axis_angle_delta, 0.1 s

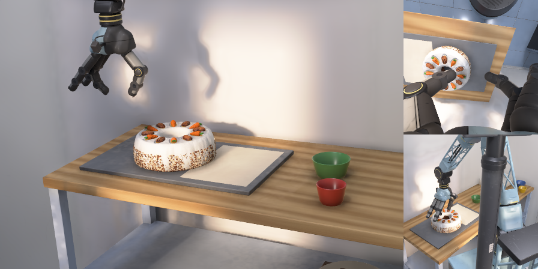R 629 60 225, 1 0 -100, -44 90 0, 61, tips 0 -44 168, 30 124 158, 0 41 169, -30 122 159. Base. Camera -303 -1434 669, 60 74 -32, 76 -64 -6

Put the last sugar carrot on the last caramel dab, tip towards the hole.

position: -3.0 -0.3 0.6; rotation: 0.07 1.00 -0.06 0.6; gripper: 6.1; thumb: 0.0 0.0 0.0; index: 0.0 0.1 -0.1; middle: 0.0 0.0 0.0; ring: 0.0 0.3 -0.3
base: 0.0 0.0 0.0
